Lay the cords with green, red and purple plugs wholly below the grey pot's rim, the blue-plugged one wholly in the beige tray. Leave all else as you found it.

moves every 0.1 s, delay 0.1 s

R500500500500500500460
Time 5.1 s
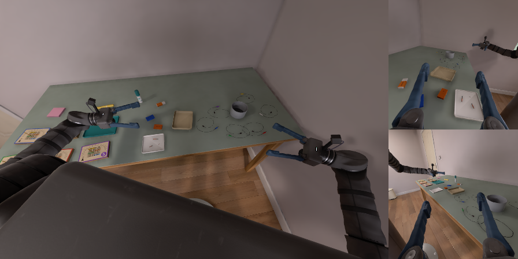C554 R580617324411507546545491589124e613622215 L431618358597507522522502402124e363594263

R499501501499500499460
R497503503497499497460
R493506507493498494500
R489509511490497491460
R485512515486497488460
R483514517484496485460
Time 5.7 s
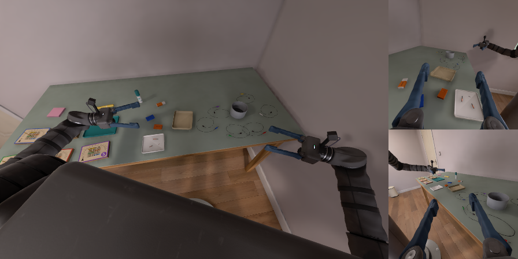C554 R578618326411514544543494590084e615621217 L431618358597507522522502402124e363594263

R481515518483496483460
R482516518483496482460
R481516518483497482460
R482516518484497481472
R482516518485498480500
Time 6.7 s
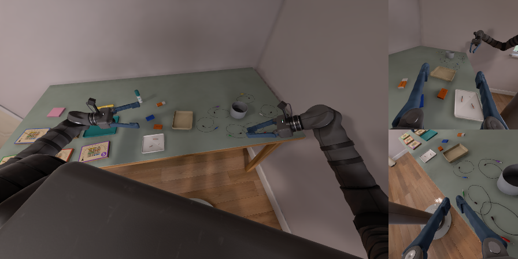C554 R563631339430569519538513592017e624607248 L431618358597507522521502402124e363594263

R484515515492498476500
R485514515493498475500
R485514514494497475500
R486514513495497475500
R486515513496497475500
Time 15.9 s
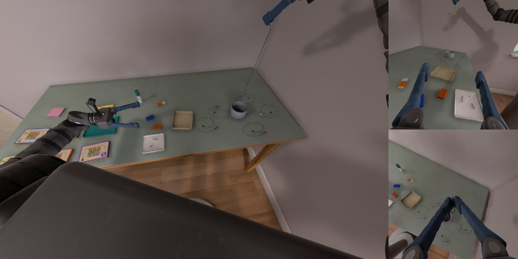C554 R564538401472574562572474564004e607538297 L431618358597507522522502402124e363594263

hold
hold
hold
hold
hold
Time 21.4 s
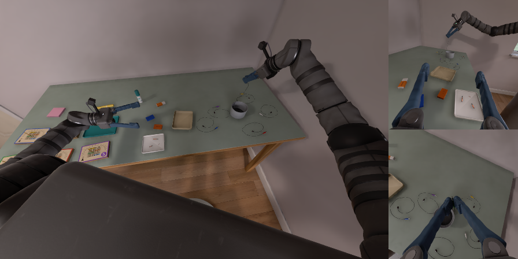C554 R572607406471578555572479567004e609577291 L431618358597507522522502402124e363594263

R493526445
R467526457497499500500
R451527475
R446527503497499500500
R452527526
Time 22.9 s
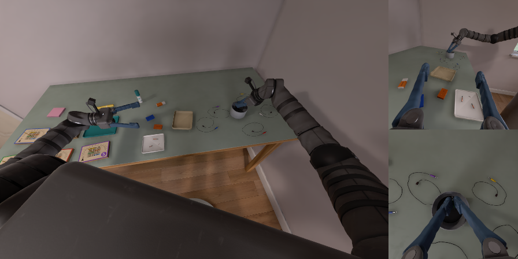C554 R567647401474584547570483569004e602593288 L431618358597507522522502402124e363594263

R502521499
hold
hold
hold
hold
R500500500500500500510
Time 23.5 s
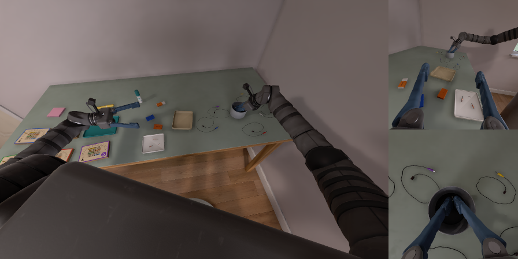C554 R567653401474584547571483569004e600595288 L431618358597507522522502402124e363595263

hold
hold
hold
hold
hold
R501496498
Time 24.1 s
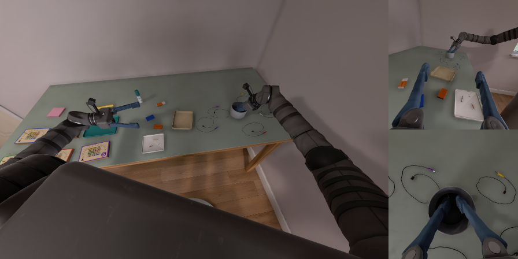C554 R567653401474584547571483569016e600595288 L431618358597507522522502402124e363595263

R502489496
R505476492
R507462488
R510451483499501501500
R513447479496503504500
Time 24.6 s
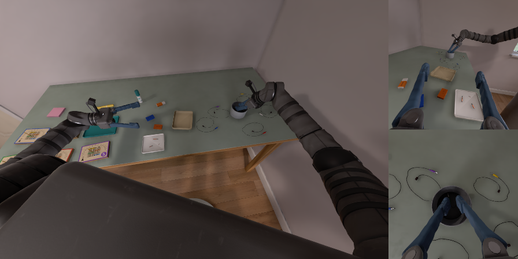C554 R569642397474584547571483569016e607592286 L431618358597507522522502402124e363595263

R514456478493507507500
R514473480489510511500e514489495
R512490483486513513500
R512500485484515514500
R512504486483516513500
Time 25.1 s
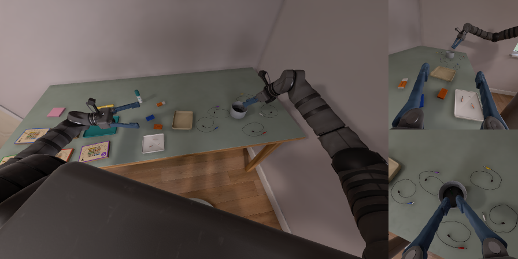C554 R574632390470586541579499561016e613587283 L431618358597507522522502402124e363595263

R512504486483517512500
R512505486483517511500
R512505486483517510500
R513505485483518510500
R513506485483518508500
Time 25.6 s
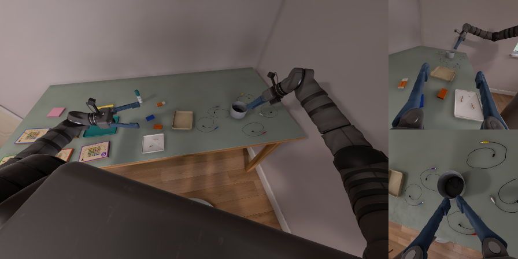C554 R580634384463589527590527535016e614585284 L431618358597507522522502402124e363595263

R514506485483519507500
R513505485483519506500
R513505485483520505500
R513505485484520503500
R514506484484521501500
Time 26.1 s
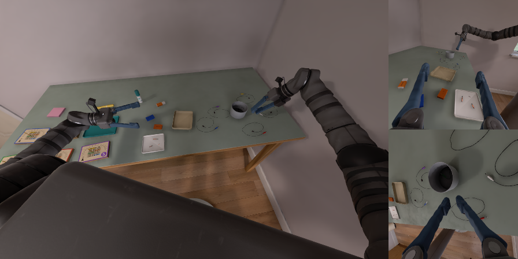C554 R584636379461590518592539506016e614584284 L431618358597507522522502402124e363595263

R514506484485521500500
R514506484485521498500
R514506484486522497500
R514506484486522495500e503501497
R515506484487522494500
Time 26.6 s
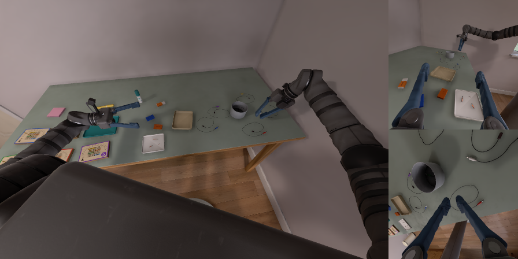C554 R590638373466594510589535471016e616583283 L431618358597507522522502402124e363594263

R514506484488522493500
R514505484490523492500e509495494
R514506484491523491500e511494493
R515507484492523490500e512491493
R514509484493523489500e510492493
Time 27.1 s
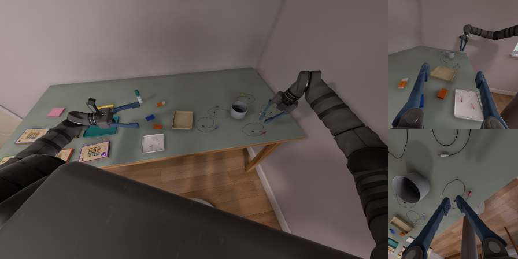C554 R596641366480598504576518438016e620582280 L431618358597507522522502402124e363595263

R514512484494522488500e510492494
R513513484495521488500e509493494
R512514486496519489500e507495495
R510514489497516491500e505496497
R507513492498512494500e503498498
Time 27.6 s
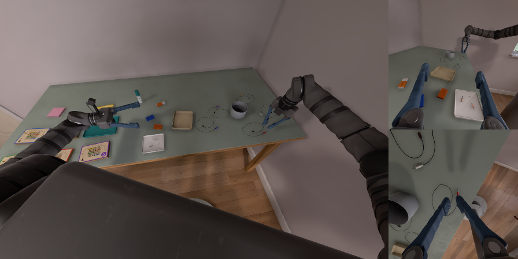C554 R601645360496600501557503418016e623580278 L431618358597507522522502402124e363595263

R505511494499508496500e502498499
R503507496499505497500
R502504498
hold
hold
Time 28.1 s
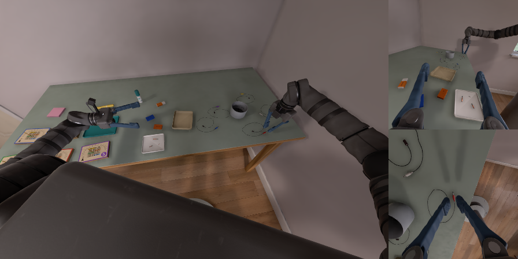C554 R603648358500600500551500414016e623579277 L431618358597507522522502402124e363595263

hold
R500506500500501500500
R500512500
R500520500
R500524500500501500500
R500524500
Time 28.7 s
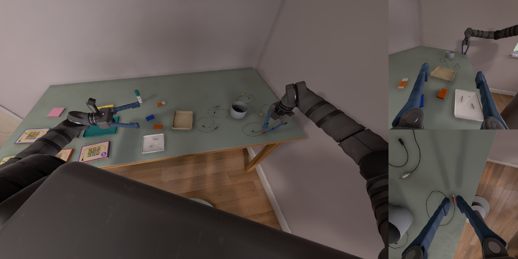C554 R603652358500600500550500413016e623581277 L431618358597507522522502402124e363594263

R500520500
R500513500
hold
R501505499500500500492
R501504499500500500492
R501504499500500500492
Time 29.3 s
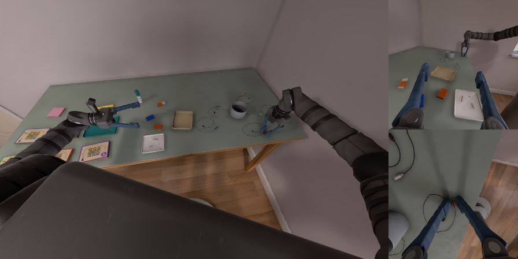C554 R603658358500600500549500413016e621584277 L431618358597507522522502402124e363595263

hold
R500504500500500500488
hold
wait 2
R500497499
R500490499
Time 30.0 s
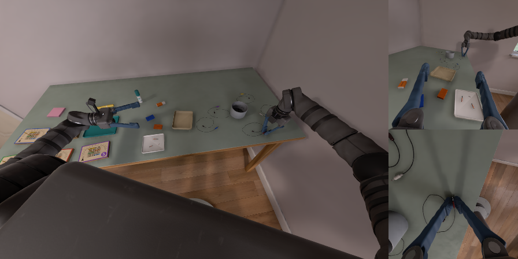C554 R603658358500600500549500413004e621584277 L431618358597507522522502402124e363595263

R500478500502497501500
R499464501504494501500
R496449502507488502500
R493437503509484503500
R489428504510482503500
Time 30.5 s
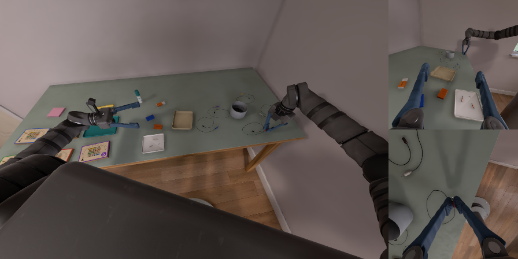C554 R602646359499600505556505417004e627578274 L431618358597507522522502402124e363595263

R486426504511482502500
R483425505510482502500e513473494
R482425505510483501500
R481425505510483500500
R481425504511484499500
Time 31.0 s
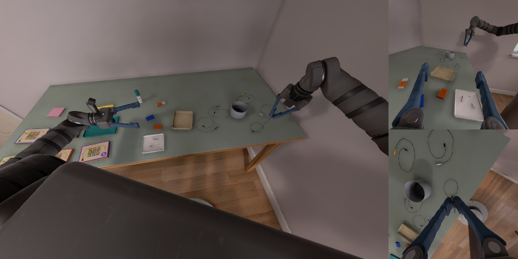C554 R597620360494598518572516433004e632569272 L431618358597507522522502402124e363595263

R482426503511485499500
R483425503512485499500
R485424503512485498500
R488424503513485496500
R492423502513486495500
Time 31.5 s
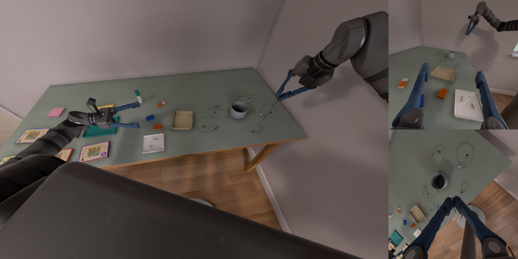C554 R590590362491594531585524453004e634556272 L431618358597507522522502402124e363595263

R496423503513487495500
R497423505511489496500
R496424509509492496500e491463509
R492429518509492496500
R487436527511490494500
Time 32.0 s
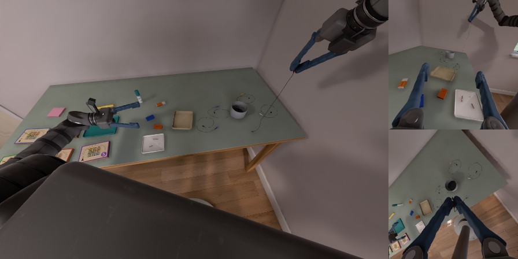C554 R588556364490588546593524474004e632539274 L431618358597507522522502402124e363594263

R484450536514487493500
R482463542517485491500
R480476545517485491500
R479483546516486491500
R479490546512491494500
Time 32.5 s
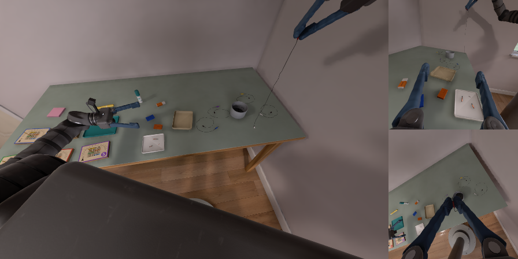C554 R581539379489580559598517495004e624533282 L431618358597507522522502402124e363594263

R479495545508495496500
R480499544
R480500543503500499500
R483500538502500499500
R486500531502500499500
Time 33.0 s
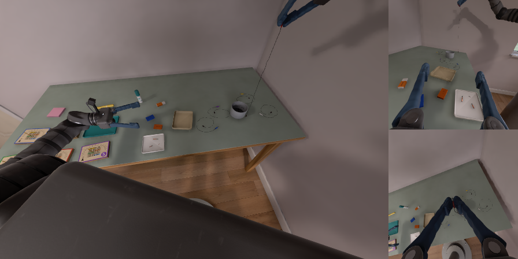C554 R574537395488575565599513503004e615532290 L431618358597507522522502402124e363594263

R490500521502500499500
R494500513
hold
hold
hold
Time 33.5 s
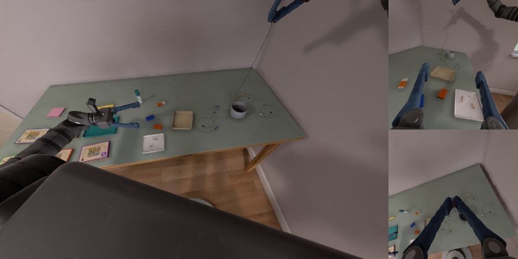C554 R569537403489574567599512503004e608531295 L431618358597507522522502402124e363594263

hold
hold
hold
hold
hold
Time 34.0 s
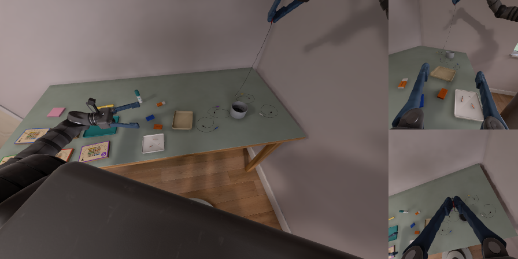C554 R569537403489574567599512503004e608531295 L431618358597507522522502402124e363594263

hold
hold
hold
hold
hold
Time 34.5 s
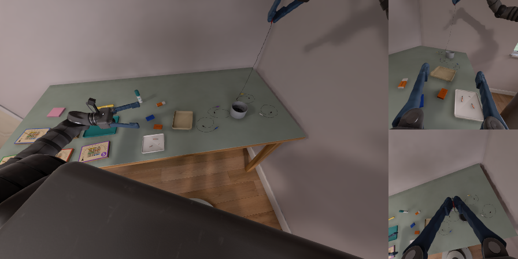C554 R569537403489574567599512503004e608531295 L431618358597507522522502402124e363595263

hold
hold
hold
hold
hold
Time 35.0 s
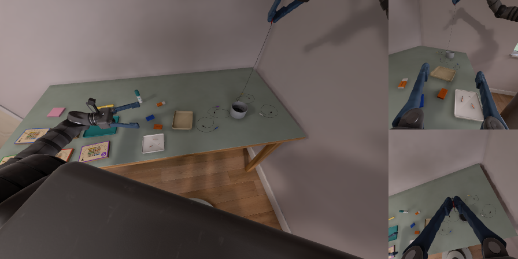C554 R569537403489574567599512503004e608531295 L431618358597507522522502402124e363595263

hold
hold
hold
hold
hold
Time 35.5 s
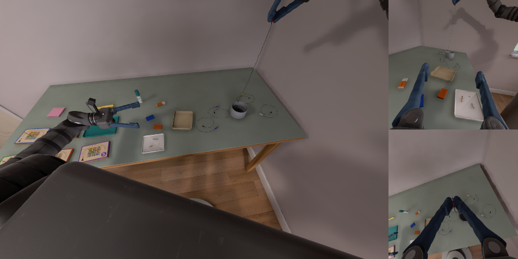C554 R569537403489574567599512503004e608531295 L431618358597507522522502402124e363595263

hold
hold
hold
hold
hold
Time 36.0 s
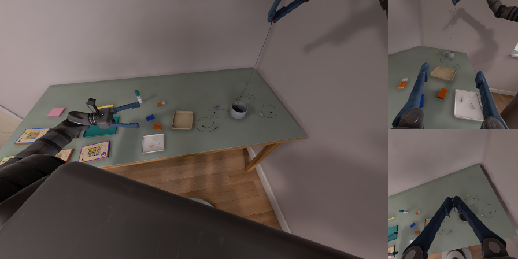C554 R569537403489574567599512503004e608531295 L431618358597507522522502402124e363595263

hold
hold
hold
hold
hold
